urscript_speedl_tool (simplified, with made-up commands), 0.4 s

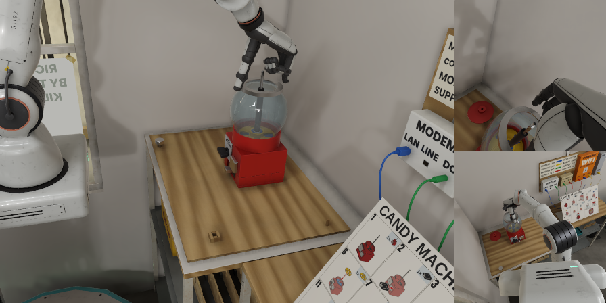R 121 388 1055, -5 99 12, 89 -1 46, 93, tips 21 -12 176, 21 144 177, 9 62 105, -14 57 93, -30 55 84. Base. Camera 701, 3 51 86, 100 -5 0

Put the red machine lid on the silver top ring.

speedl(in_tool([0.015, 0.001, -0.115, 0.00, 0.00, 0.00]), a=5)
rq_move(80)
set_thumb([0.000, 0.000, 0.000])
set_index([0.000, 0.000, 0.000])
set_middle([0.000, 0.000, 0.000])
set_ring([0.000, 0.000, 0.000])
set_little([0.000, 0.000, 0.000])
set_base([0.000, 0.000, 0.000])
